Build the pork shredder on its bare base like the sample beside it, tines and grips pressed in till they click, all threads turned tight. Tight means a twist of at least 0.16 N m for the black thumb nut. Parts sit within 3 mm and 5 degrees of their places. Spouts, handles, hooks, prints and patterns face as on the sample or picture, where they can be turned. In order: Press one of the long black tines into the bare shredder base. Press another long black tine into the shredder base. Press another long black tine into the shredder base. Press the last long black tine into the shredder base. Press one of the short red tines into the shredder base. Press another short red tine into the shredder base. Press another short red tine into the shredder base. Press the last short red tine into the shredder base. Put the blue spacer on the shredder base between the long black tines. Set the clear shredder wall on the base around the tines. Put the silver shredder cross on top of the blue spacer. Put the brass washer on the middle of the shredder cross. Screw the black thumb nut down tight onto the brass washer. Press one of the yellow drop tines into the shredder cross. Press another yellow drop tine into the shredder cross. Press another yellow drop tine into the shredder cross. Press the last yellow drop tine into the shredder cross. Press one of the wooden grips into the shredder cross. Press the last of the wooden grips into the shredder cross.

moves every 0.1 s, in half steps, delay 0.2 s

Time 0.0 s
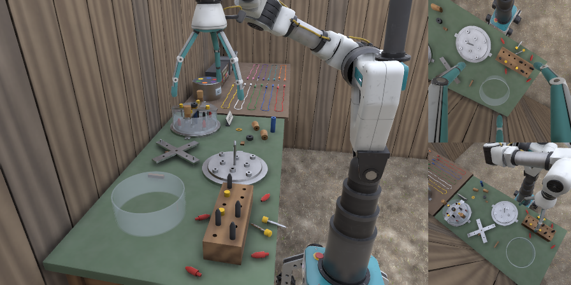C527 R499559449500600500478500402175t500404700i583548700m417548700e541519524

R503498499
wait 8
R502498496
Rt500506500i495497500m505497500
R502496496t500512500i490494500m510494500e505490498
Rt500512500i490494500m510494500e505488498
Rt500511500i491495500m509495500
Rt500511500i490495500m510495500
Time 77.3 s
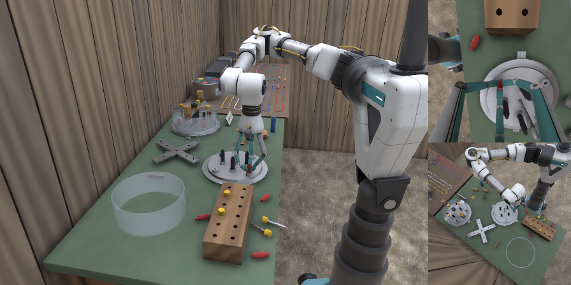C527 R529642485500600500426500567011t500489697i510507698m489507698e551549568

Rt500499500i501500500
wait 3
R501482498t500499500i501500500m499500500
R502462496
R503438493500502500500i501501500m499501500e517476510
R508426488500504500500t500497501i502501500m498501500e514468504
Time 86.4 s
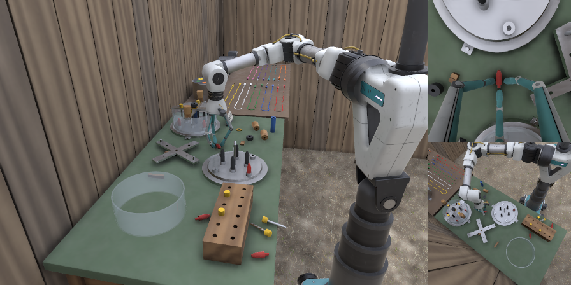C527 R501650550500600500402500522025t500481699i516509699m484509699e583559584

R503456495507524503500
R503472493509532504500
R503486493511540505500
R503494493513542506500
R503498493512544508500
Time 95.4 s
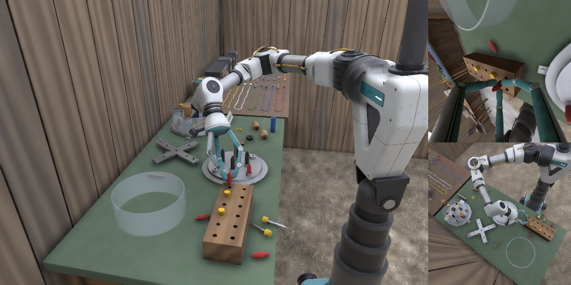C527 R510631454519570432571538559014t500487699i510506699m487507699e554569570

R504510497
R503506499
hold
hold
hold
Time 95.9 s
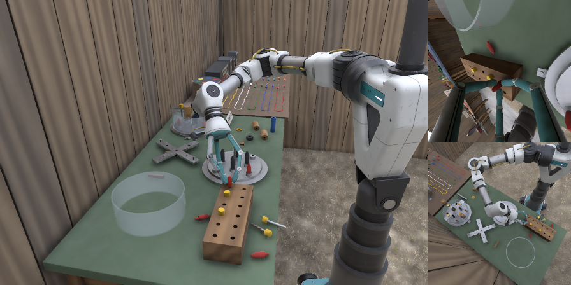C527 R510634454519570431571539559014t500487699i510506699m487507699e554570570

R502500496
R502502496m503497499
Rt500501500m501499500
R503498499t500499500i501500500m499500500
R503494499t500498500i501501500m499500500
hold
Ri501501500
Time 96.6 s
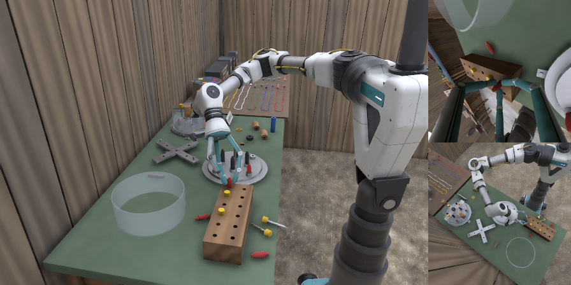C527 R510634454519570431571539559015t500486699i510506699m487508699e554571570

hold
hold
R502498496505500503500
R503496495512500503500
R504492491520500505500
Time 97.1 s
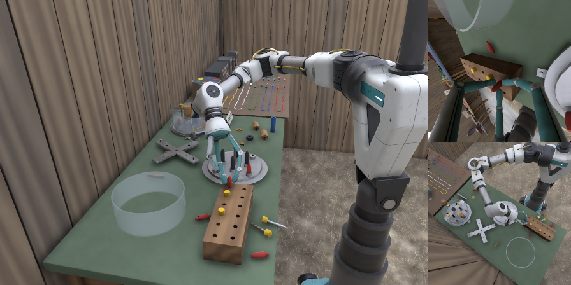C527 R510634454519570431571538559017t500484699i511507699m486508699e554571570

R505490489527500508500t500498500i502501500m498501500
R505490489533500511500t500497500i503502500m497502500
R506490487537500511500t500497500i504502500e457450469
R504490486540500510500t500498500i504502500
R505490485541500510500
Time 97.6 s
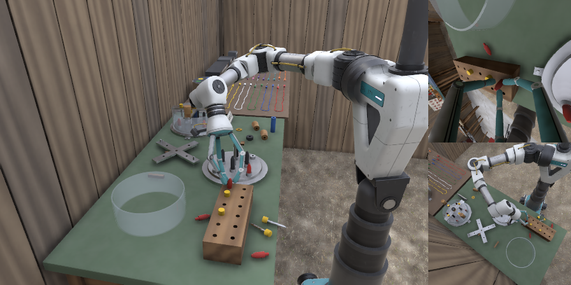C527 R510633453515582445569531565022t500482699i514508699m484509699e549566567

R505494485541500512500
R507494485541500512500
R507496485541498512500
R504498486541500512500
R504498486539500511500
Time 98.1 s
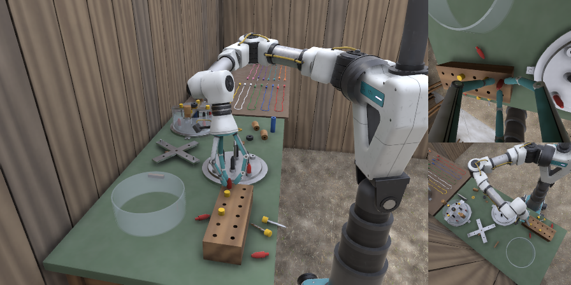C527 R510633453508596472567516572026t500481699i517510699m483510699e537554557

R503500488535500510500e457456427
R504498491527500508500e470462442
R503500493519500507500
hold
hold
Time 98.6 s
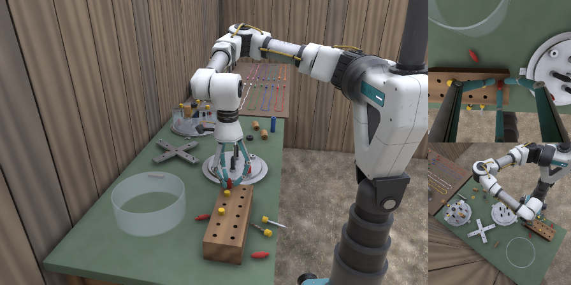C527 R510633452501600497567501575026t500481699i517510699m483510699e526544540

R503498499
Rt500502500i499499500m502499500
Rt500504500i497498500m504498500
Rt500504500
Rt500504500i497498500m504498500
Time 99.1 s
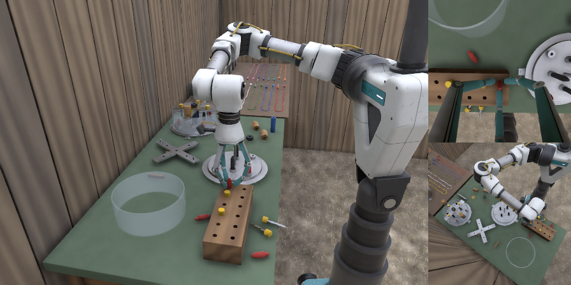C527 R510634452500600500567500575024t500482699i516509699m484509699e524542537

Rt500504500i497498500m504498500
Rt500504500i497498500m504498500
Rt500504500i497498500m504498500
Rt500501500i499500500m501499500
Rt500505498i493496497m507496497
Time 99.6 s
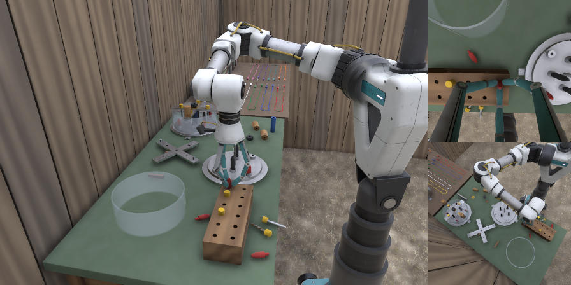C527 R510634452500600500566500575013t500488699i512507699m489507700e524542537

Rt500510496i486493495m513492494
Rt500513495i483490493m517490492
hold
hold
R504482497
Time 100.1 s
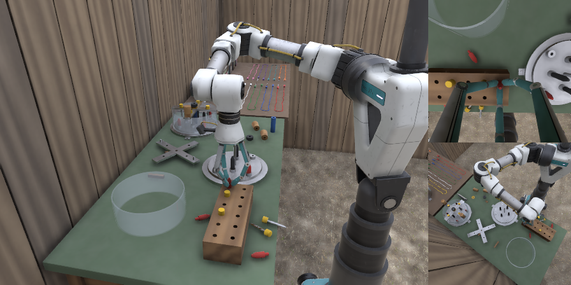C527 R510634452500600500566500575010t500490699i511506699m491506699e524542537

R503468499
R498456508
R494458523
R487472551501500498500
R481488575
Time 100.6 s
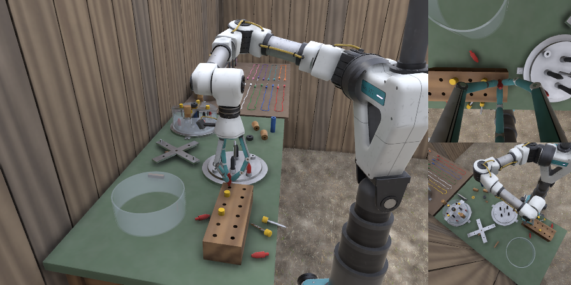C527 R510629453499600500566500575010t500490699i511506699m491506699e525540538

R475498596
R471504610
R470504616
R471504614
R473506600e563516564
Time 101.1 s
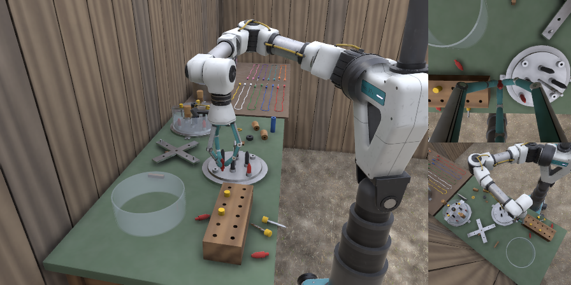C527 R505627472501600500566500575010t500490699i511506699m491506699e535542552

R478510580e550514550
R485516551e529512527
R492522527e516510518
R498518508
R502508501501500503500
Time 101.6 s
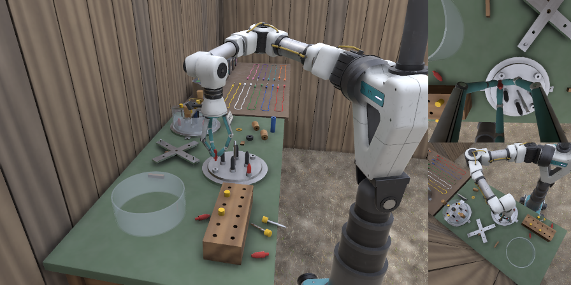C527 R500630491501600500566500575010t500490699i511506699m491506699e547546564

hold
hold
hold
R501508498
R501518498
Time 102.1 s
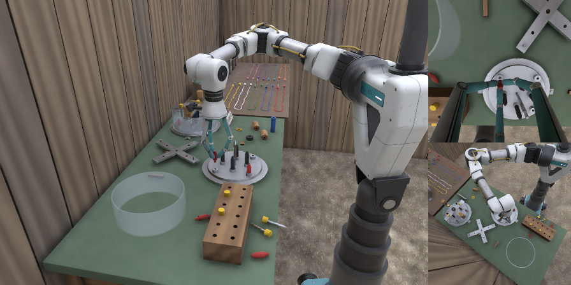C527 R499632492500600500566500575010t500490699i511506699m491506699e547546565

R504526497
R504526497
R504522497
R501516498
R501510498
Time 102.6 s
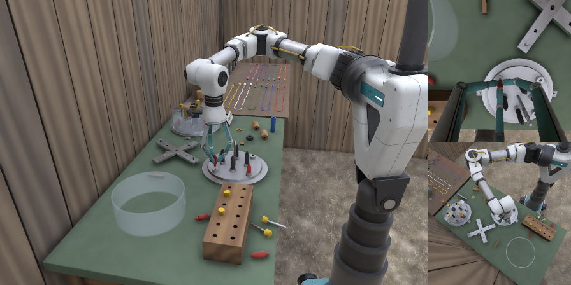C527 R499636491500600500566500575010t500490699i511506699m491506699e547548565

R501508498
R504508497
R503508499
Rt500511496i483491493m516491494
hold
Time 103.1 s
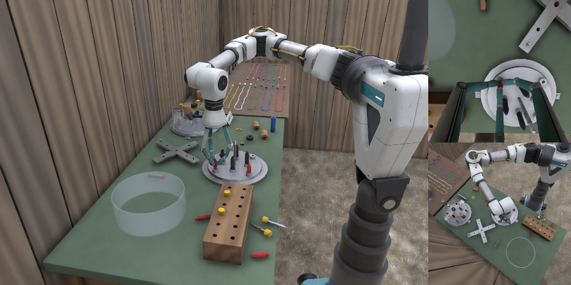C527 R499639491500600500566500575010t500490699i511506699m491506699e546549565

hold
R502504496t500514495i480489491m519489491
R502508496t500520492i471484486m528484486
R502512496t500521491i470483485m529484485
R501512498t500521491
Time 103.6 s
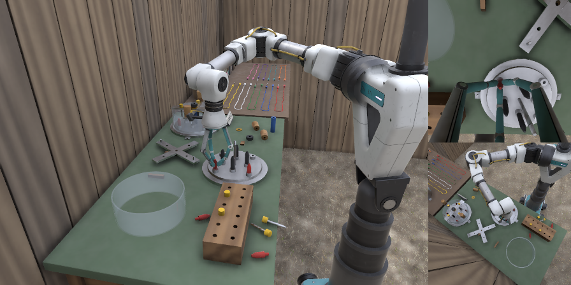C527 R499640491500600500566500575009t500490699i511506699m491506699e546550565

R503512499500500500500
R503516499
R503520499
R502522501
R502522501t500521491i471483486m528483486
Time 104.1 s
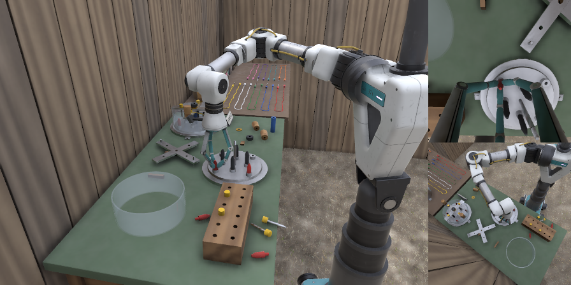C527 R499642491499600500566500575008t500491698i511506698m492506698e546550565

hold
hold
R503510499t500520492i472484487m527483486
R503500499t500515495i479488491m520487491
R502498496t500505499i493496498m507496498
Rt500500499i500501500m500501500
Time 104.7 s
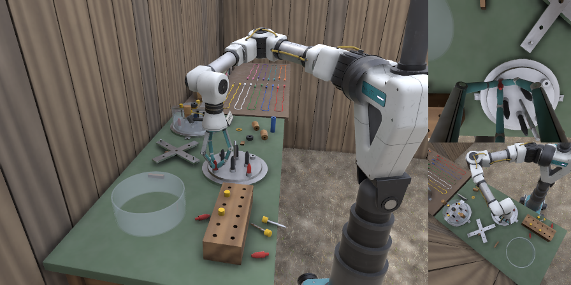C527 R499642491499600500566500575008t500491697i511506698m492506698e546551564

R504500497t500499499i501501500m499501500
Rt500498500i501500500m499500500
Rt500498500i501500500m499500500
R503496499t500498500m498501500
R501490498t500499500i501501500m499501500
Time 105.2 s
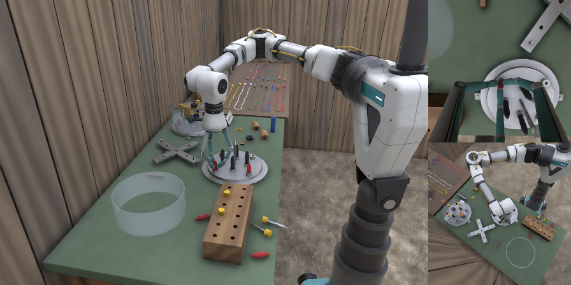C527 R499642491500600500566500575014t500488697i513508699m490507699e546551564

R501482498
R501478498t500498501m497501500
R502480501t500496502i501500501
Rm497501501
Rt500497501i501500501
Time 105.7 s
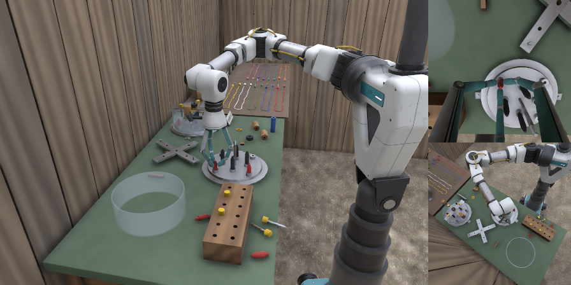C527 R499640491500600500566500575017t500486698i514509699m488508699e546550565

hold
Rt500502500i497499500m502498500
Rt500505500i495497500m504497500
Ri495497500m504497500
Rt500505500i495497500m504497500
Rt500505500i495497500m504497500
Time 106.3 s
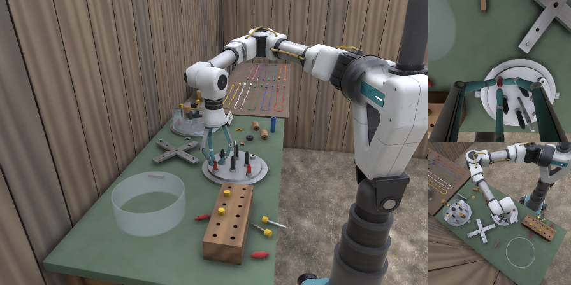C527 R499638492500600500566500575015t500486699i512507700m488507700e547549565

Rt500505500i499500500m505498500
Rt500503499i494497498m506497498
Rt500511495i483490492m516491493
Rt500514493i478487489m520488490
Rt500514494i479488490
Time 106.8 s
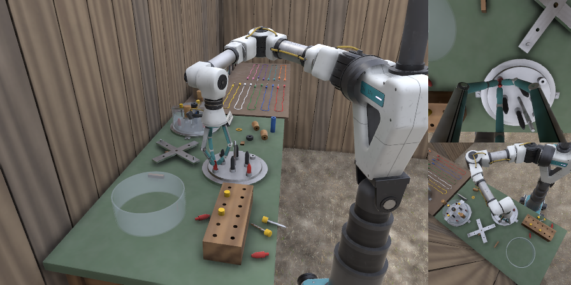C527 R499638492500600500566500575009t500490700i510505700m491506700e547549565

Rt500513495
R502502496i480489491
R502508496
R501512498
R503516499t500515495i477488490m521488490
R503520499t500517493i474486487m524486488
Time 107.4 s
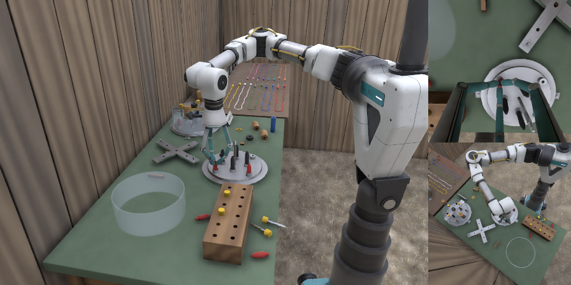C527 R499639491500600500566500575006t500491698i509505699m491505699e546550565

R503524499t500519492i472485486m526484486
R503528499501500498500i472484486m526485487
R503530499e498504499
R503530499i472484487e498506499
hold
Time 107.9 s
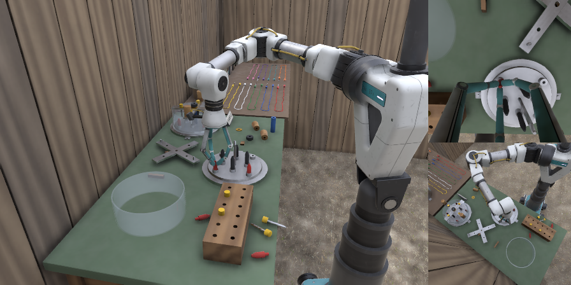C527 R499639491499600500566500575006t500493697i509505698m492506698e546550565

hold
hold
hold
R504514502
R504500502t500513495i478487491m520488492
R503498499t500505499i492496498m507496498
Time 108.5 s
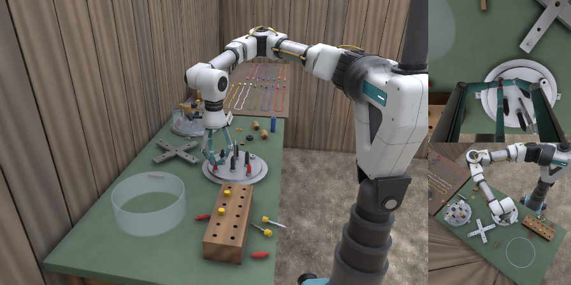C527 R499639491499600500566500575006t500493697i509506698m492506698e546549564

Rt500499500i500501500m500501500
Ri501501500m499501500
Rt500499500i502501500m499501500
Rt500498500m499501500
hold
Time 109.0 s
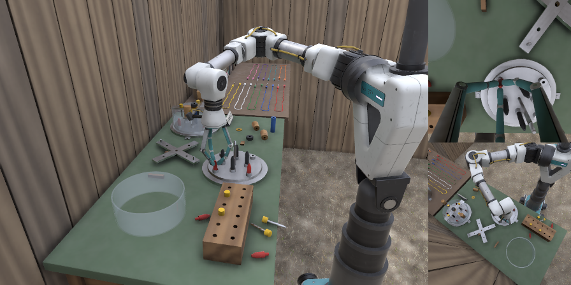C527 R499639491500600500566500575010t500491697i511507699m490507698e546549564

hold
R503498499
hold
R503498499
hold
Rt500501500
hold
R503496499t500499500i502501500m498501500
R503482499t500494501i504502500m496501500
R502468496t500491502m495501501
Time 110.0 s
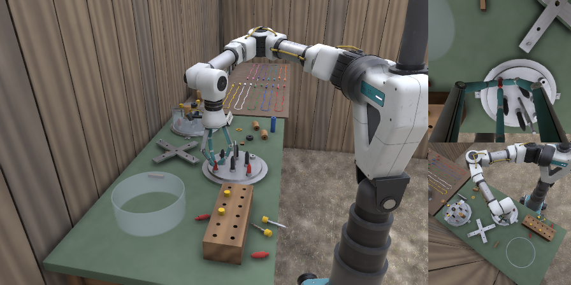C527 R499639492500600500566500575014t500489698i512507699m489508698e546549565

R499454488500502500500t500494502i503502501m496501501
R497454474
R491466449502506496500
R485484423502510496500m499500500e441482442
R480498396503512495500t500499500e424486421
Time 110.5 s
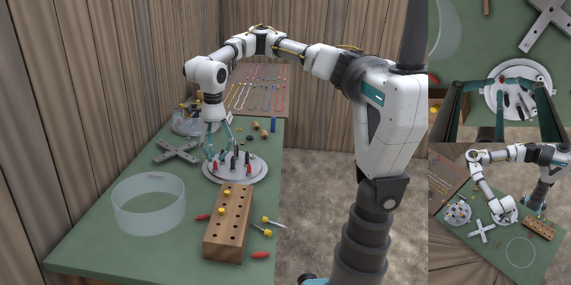C527 R499632488501600500568499574026t500481700i517510700m484510699e544546562

R476502381503514495500e419488405
R475502374503514493500e417496393
R473502373503514495500e426500393
R475504374503516495500e434502390
R475504374503516495500
